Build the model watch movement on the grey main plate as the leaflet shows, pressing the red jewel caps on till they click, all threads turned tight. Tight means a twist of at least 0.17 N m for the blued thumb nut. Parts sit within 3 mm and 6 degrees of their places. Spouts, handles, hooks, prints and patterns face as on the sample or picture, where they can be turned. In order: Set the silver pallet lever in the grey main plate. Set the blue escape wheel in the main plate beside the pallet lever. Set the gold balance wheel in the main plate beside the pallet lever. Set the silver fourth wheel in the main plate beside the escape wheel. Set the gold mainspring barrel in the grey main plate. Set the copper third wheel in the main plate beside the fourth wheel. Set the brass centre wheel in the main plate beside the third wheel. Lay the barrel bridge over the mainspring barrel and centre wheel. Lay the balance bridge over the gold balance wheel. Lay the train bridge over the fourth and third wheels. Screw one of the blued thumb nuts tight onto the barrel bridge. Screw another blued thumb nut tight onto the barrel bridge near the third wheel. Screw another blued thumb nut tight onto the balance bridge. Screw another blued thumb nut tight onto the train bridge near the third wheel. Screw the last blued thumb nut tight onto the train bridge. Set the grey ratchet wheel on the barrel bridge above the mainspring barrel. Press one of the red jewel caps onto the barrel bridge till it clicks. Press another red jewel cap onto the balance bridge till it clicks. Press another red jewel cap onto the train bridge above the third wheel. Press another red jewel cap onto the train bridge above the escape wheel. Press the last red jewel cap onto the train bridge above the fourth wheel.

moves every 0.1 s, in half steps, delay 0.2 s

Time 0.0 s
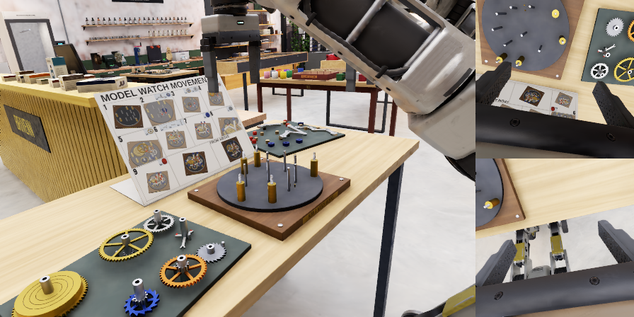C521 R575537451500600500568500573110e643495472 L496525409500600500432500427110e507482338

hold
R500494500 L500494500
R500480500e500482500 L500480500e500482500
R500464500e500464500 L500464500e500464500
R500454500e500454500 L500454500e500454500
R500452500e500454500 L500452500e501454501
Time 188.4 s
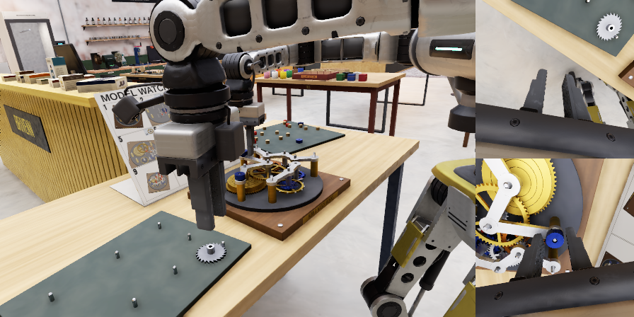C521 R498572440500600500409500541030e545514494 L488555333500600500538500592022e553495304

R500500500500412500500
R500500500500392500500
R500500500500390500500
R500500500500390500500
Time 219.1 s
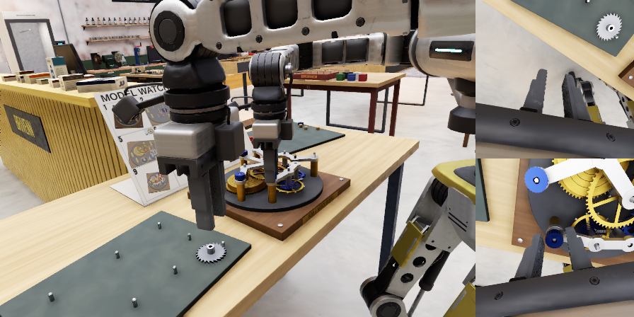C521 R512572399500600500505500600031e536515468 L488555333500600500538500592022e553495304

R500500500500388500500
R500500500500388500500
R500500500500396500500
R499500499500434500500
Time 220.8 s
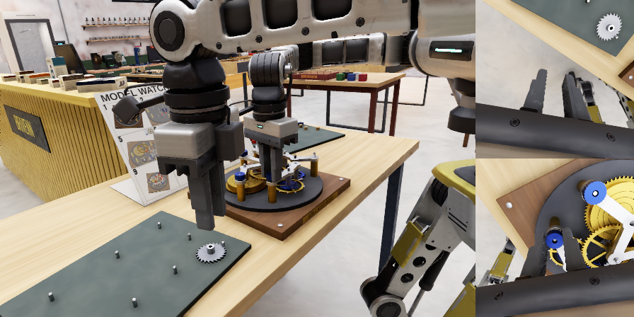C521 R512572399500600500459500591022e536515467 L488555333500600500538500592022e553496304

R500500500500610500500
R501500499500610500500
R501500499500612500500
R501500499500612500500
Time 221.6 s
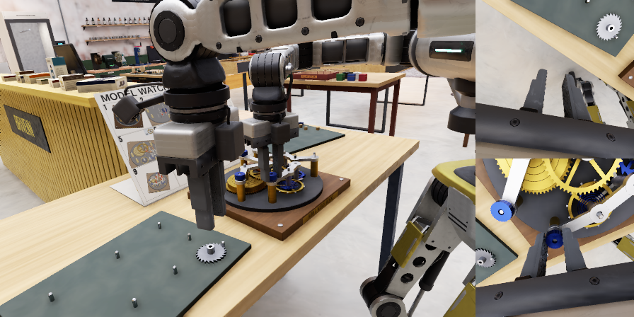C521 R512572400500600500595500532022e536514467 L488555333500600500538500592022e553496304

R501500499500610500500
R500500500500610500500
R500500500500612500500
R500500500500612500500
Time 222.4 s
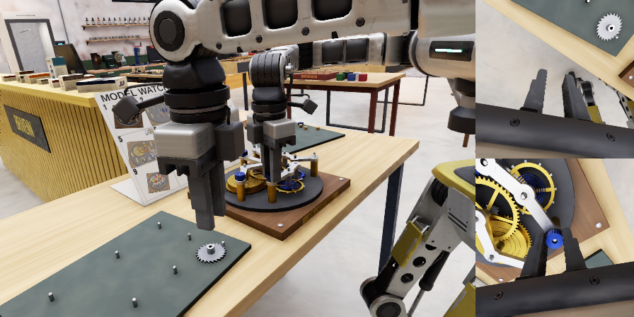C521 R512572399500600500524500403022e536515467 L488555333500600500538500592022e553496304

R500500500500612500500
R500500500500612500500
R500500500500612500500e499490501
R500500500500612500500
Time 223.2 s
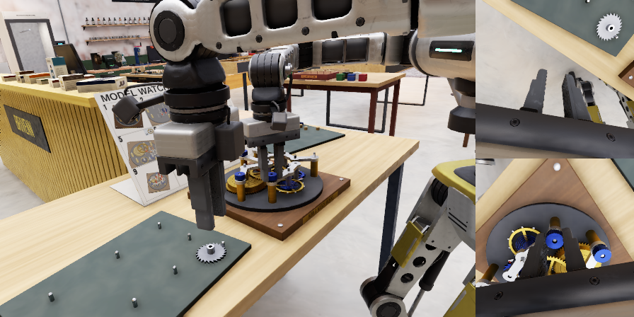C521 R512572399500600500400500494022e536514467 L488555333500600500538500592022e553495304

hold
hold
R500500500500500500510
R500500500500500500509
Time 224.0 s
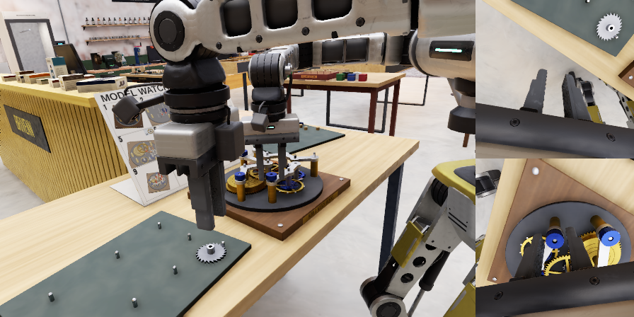C521 R512572399500600500400500505031e536514467 L488555333500600500538500592022e553495304

R500500500500412500500
R500500500500392500500
R500500500500388500500
R500500500500388500500
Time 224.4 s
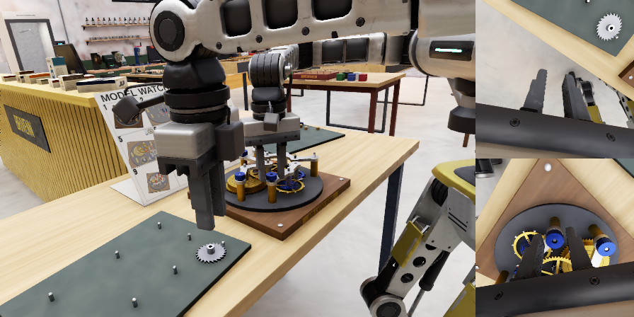C521 R512572399500600500412500452031e536514467 L488555333500600500538500592022e553495304

R500500500500390500500
R500500500500390500500
R500500500499388501500
R500500500499388501500
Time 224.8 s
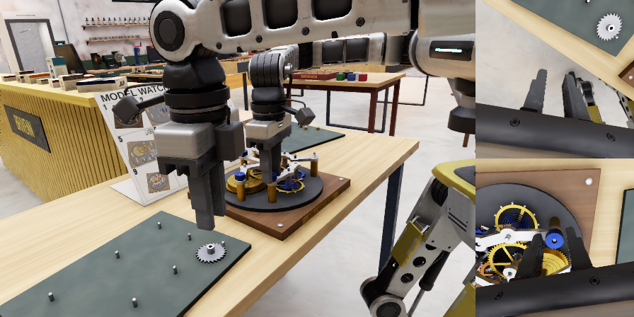C521 R512572399500600500466500406031e536514467 L488555333500600500538500592022e553495304

R501500501500388500500
R500500500500388500500
R500500500500388500500
R500500500500390500500
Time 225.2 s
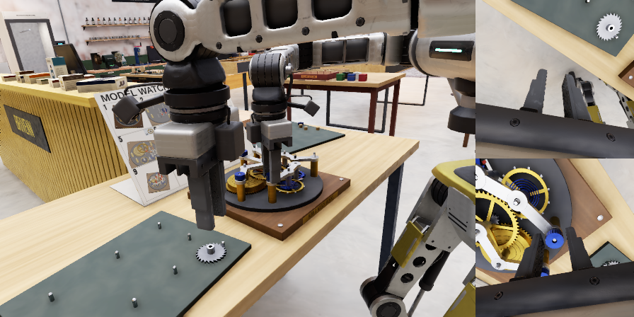C521 R512572399500600500556500417031e536515467 L488555333500600500538500592022e553495304

R500500500500390500500
R500500500500388500500
R500500500500388500500
R500500500500388500500
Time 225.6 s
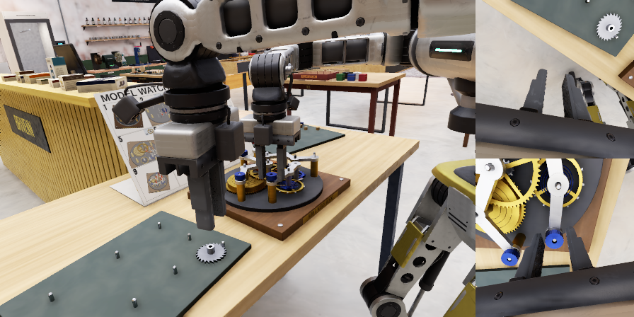C521 R512572399500600500597500475031e536515467 L488555333500600500538500592022e553495304

R500500500500388500500
R500500500500390500500
R500500500500390500500
R500500500500388500500
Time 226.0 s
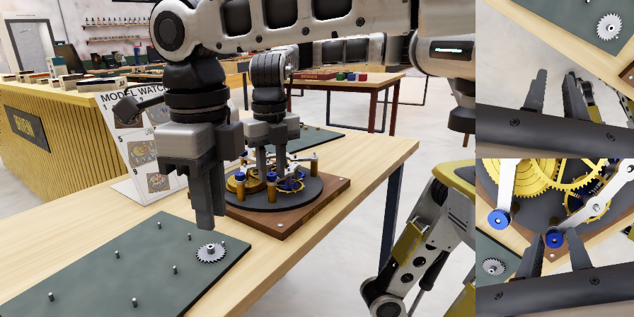C521 R512572399500600500584500555031e536515467 L488555333500600500538500592022e553495304

R500500500500388500500
R500500500500388500500
R500500500500388500500
R500500500500390500500
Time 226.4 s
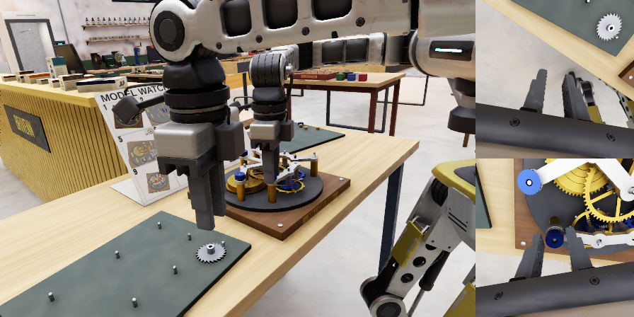C521 R512572399500600500516500599031e536515467 L488555333500600500538500592022e553495304

R500500500500390500500
R500500500500388500500
R500500500500396500500
R500498500500434500500
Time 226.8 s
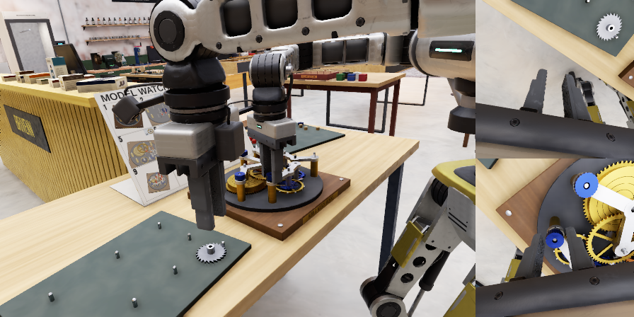C521 R512572399500600500430500572031e536515467 L488555333500600500538500592022e553495304

hold
hold
R500500500500500500470
hold
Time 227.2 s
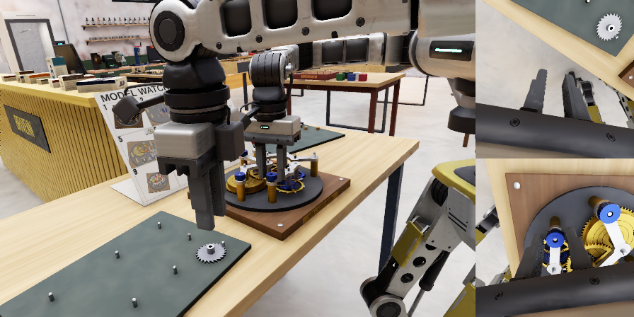C521 R512572399500600500413500548031e536515467 L488555333500600500538500592022e553495304

hold
hold
R500500500500508500500
R500500500500546500500
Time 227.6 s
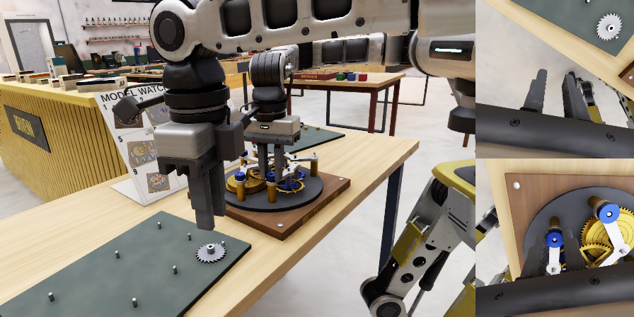C521 R512572400500600500412500548021e536515468 L488555333500600500538500592022e553495304

R500500500500588500500
R500500500500608500500
R500500500500612500500
R500500500500612500500
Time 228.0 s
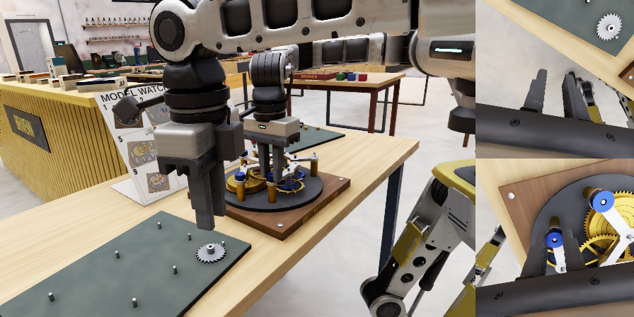C521 R512572399500600500441500581021e536515467 L488555333500600500538500592022e553495304

R500500500500610500500e499492499
R500500500500610500500
R500502500500612500500
R500500500500612500500
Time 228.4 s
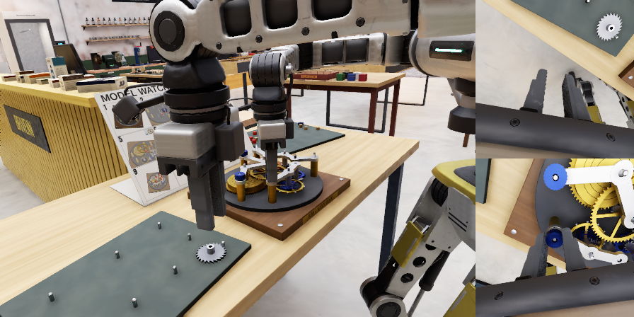C521 R512572399500600500520500598021e536514467 L488555333500600500538500592022e553496304

R500500500500612500500
R500500500500612500500
R500500500500612500500
R500500500500612500500
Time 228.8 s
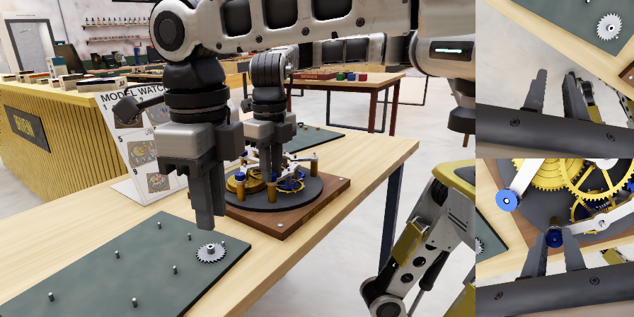C521 R512572399500600500586500551021e536514467 L488555333500600500538500592022e553496304

R500502500500612500500
R500500500500612500500
R500500500500610500500
R500500500500610500500
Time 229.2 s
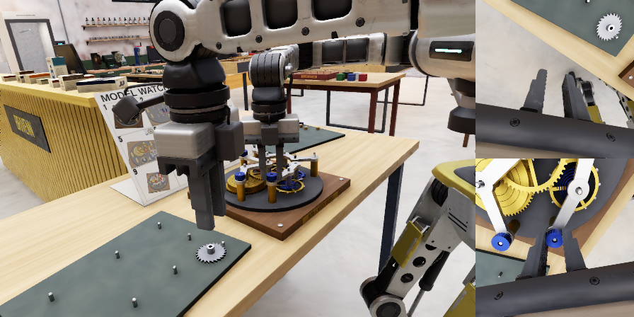C521 R512572399500600500592500461021e536515467 L488555333500600500538500592022e553496304

R500500500500612500500
R500500500500612500500
R500502500500612500500
R500500500500612500500
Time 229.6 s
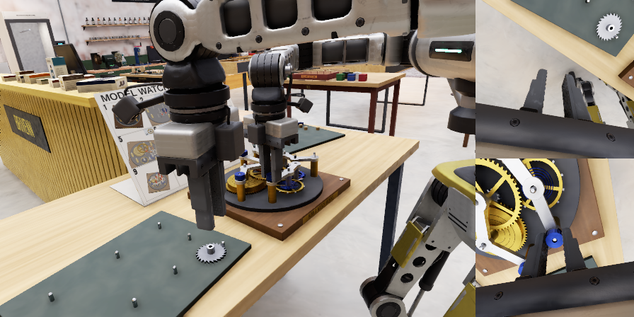C521 R512572399500600500543500410021e536515467 L488555333500600500538500592022e553496304

R500500500500612500500
R501500499500612500500
R501500499500612500500
R501502499500610500500
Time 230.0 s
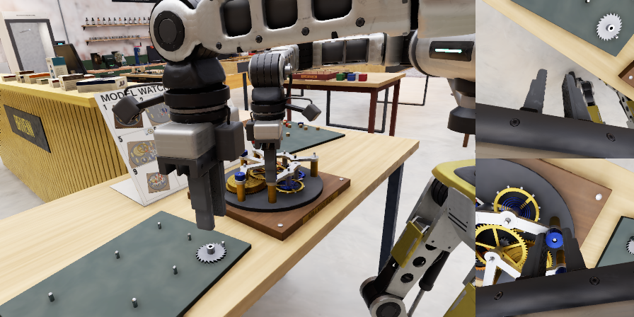C521 R512572399500600500462500408021e536515467 L488555333500600500538500592022e553496304

R501502499500610500500
R501500499500612500500
R501500499500604500500e500496500
R501500499500566500500
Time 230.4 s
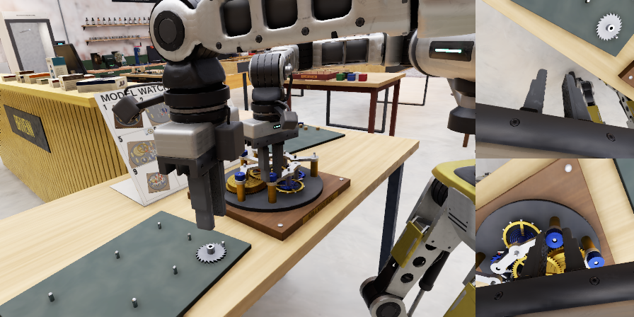C521 R512572400500600500403500476021e536515467 L488555333500600500538500592022e553496304

hold
hold
hold
R500500500500500500510
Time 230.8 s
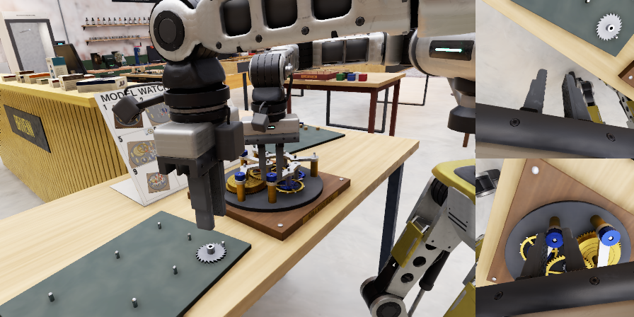C521 R512572400500600500400500505021e536515467 L488555333500600500538500592022e553495304

R500500500500500500509
hold
R500500500
R500500500500474500500
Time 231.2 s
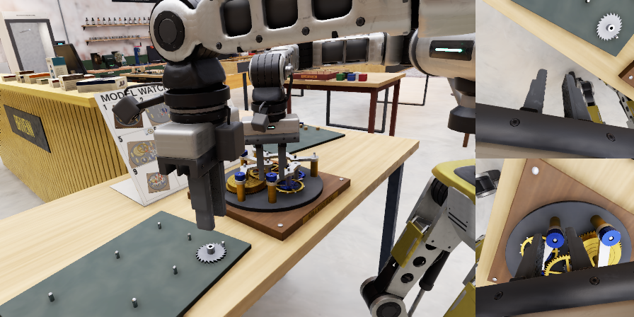C521 R512572399500600500400500505030e536515467 L488555333500600500538500592022e553495304

R500500500500430500500
R500500500500400500500
R500500500500390500500
R500500500500388500500
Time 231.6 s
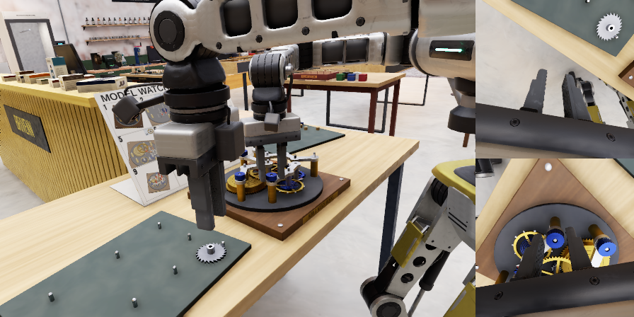C521 R512572399500600500412500453030e536515467 L488555333500600500538500592022e553495304

R500500500500388500500
R500500500500388500500
R500500500500388500500
R500500500500390500500
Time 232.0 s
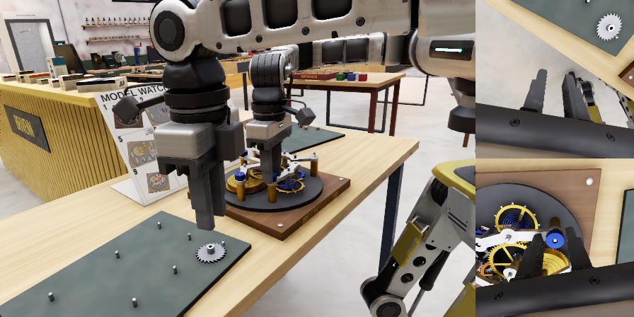C521 R512572399500600500466500406030e536515467 L488555333500600500538500592022e553495304

R500500500500390500500
R500500500500388500500
R500500500500388500500
R500500500500388500500
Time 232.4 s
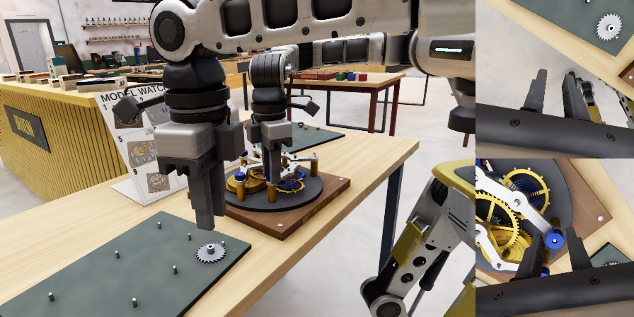C521 R512572399500600500547500412030e536515467 L488555333500600500538500592022e553495304

R500500500500388500500
R499500499500388500500
R499500499500390500500
R500500500499390499500
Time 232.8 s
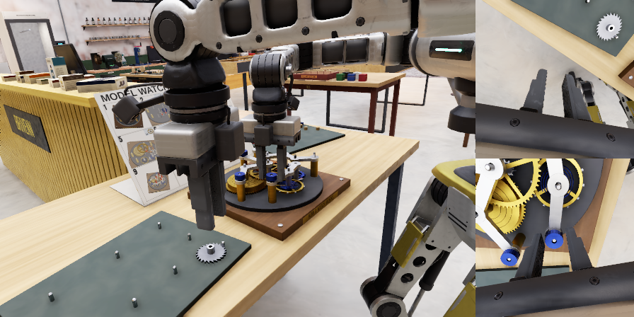C521 R512572399500600501599500485030e536515467 L488555333500600500538500592022e553495304

R500500500499388499500
R499500501500388500500
R500500500500388500500
R500500500500388500500
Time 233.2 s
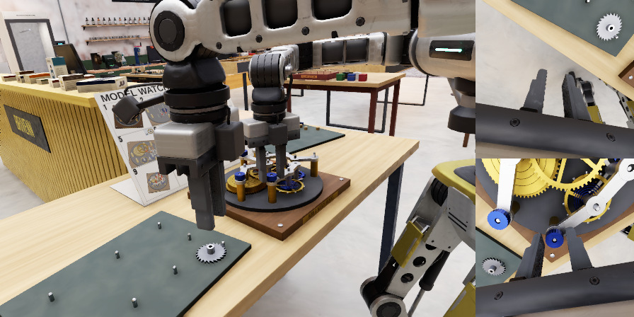C521 R512572399500600500584500555030e536515467 L488555333500600500538500592022e553495304

R500500500500388500500
R500500500500390500500
R500500500500390500500
R500500500500388500500
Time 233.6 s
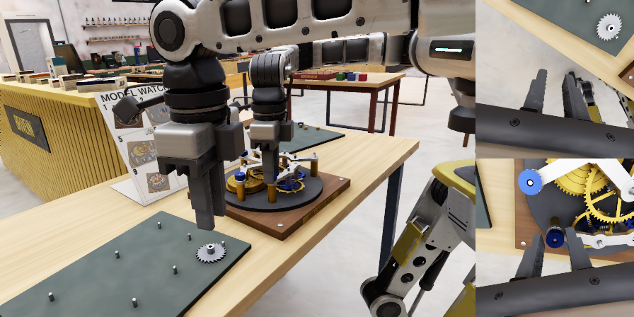C521 R512572399500600500516500599030e536515467 L488555333500600500538500592022e553495304

R500500500500388500500
R500500500500388500500
R500500500500388500500
R500500500500414500500
